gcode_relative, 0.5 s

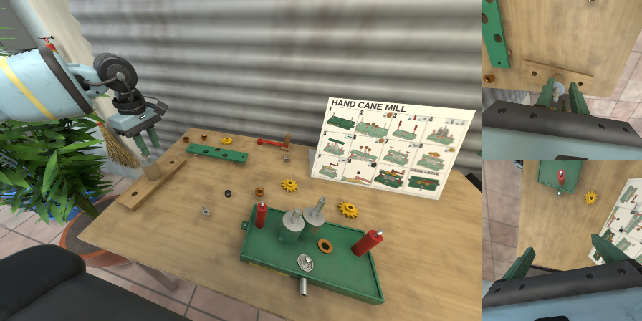R 490 -349 308, -1 -1 -100, 86 51 -1, 110. L 507 407 178, 0 0 -100, -99 12 0, 30. Base. Head 17 41. Camera 209 25 475, 72 22 -66, 29 -96 0

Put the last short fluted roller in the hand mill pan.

T2 G91 G1 X7.5 Y47.7 Z-8.4 A0.0 B0.0 C1.0 S29.7
